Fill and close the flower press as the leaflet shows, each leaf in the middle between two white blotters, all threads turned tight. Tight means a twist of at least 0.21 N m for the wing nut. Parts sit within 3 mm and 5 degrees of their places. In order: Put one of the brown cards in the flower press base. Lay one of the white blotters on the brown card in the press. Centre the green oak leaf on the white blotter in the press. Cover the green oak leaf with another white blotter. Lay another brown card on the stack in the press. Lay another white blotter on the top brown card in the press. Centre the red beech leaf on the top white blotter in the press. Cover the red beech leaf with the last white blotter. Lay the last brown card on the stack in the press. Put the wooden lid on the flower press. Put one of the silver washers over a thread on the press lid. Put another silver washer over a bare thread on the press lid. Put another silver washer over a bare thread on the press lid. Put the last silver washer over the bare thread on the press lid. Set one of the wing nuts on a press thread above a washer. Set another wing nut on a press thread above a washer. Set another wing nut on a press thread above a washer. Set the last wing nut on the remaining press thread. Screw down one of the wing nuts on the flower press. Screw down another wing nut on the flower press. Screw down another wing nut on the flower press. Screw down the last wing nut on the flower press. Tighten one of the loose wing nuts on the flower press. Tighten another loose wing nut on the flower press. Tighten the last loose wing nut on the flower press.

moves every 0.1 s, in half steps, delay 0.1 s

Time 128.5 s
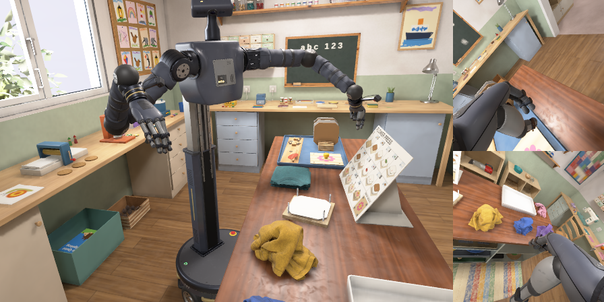C521 R445567452500600500569500427096t515488623i521606624m504606625r487607622l472604602e390567520 L672608614500600500440500420014t515467624i523439625m506439625r490460566l479461560e610520646

hold
B500500504
B500500516
B500500533
R504502500 L502504504500498500500 B500500549
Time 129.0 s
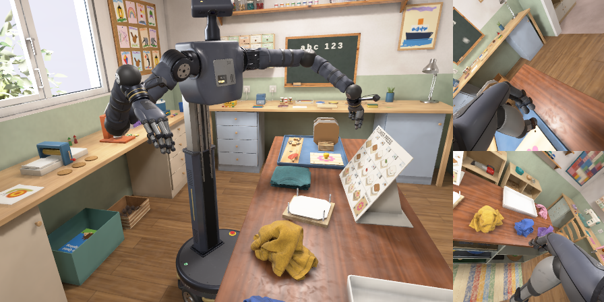C521 R449568451500600500571500429096t515488623i521606624m504606625r487607622l472604602e392567518 L672608619500600500442500418014t515467624i523439625m506439625r490460566l479461560e610520648

R506500503 L501504506 B500500560
R506500503 L501504506 B500500567
L502504504 B500500569
B500500565
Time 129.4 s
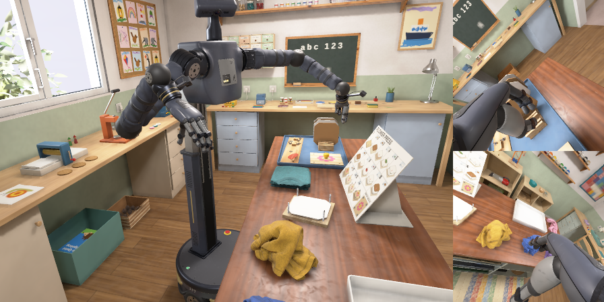C521 R477567449500600500582500443096t515488623i521606624m504606625r487607622l472604602e407567505 L665608655500600500459500409014t515467624i523439625m506439625r490460566l479461560e600520670

R500502500 B500500556
B500500544
R498502500 L500502496 B500500528
L502502496
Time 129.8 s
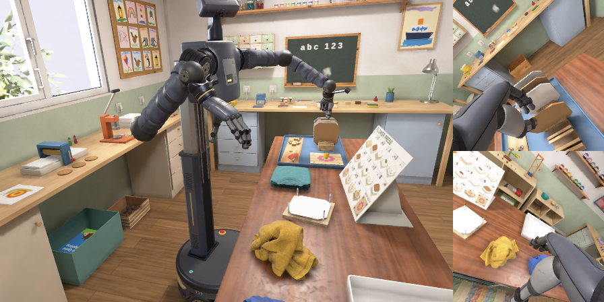C521 R501567451500600500590500457096t515488623i521606624m504606625r487607622l472604602e424567494 L654608684500600500473500404014t515467624i523439625m506439625r490460566l479461560e586520690

R498504498 L503502494
R500504496 L505502494
hold
hold
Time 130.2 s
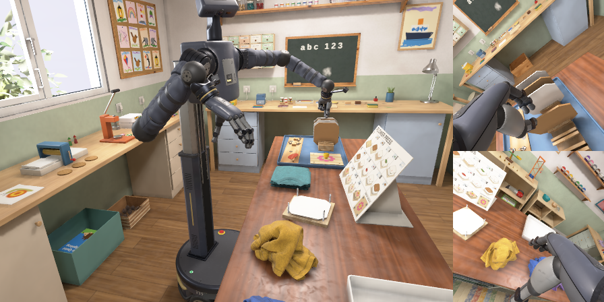C521 R501567451500600500590500457096t515488623i521606624m504606625r487607622l472604602e426567493 L654608684501600500474500403014t515467624i523439625m506439625r490460566l479461560e585521692

hold
hold
hold
hold
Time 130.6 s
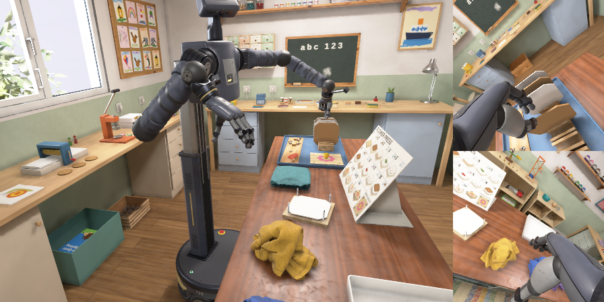C521 R501567451500600500590500457096t515488623i521606624m504606625r487607622l472604602e426567493 L654608684500600500474500403014t515467624i523439625m506439625r490460566l479461560e585521691

hold
L504518498
L506532497500502502500
L506536497
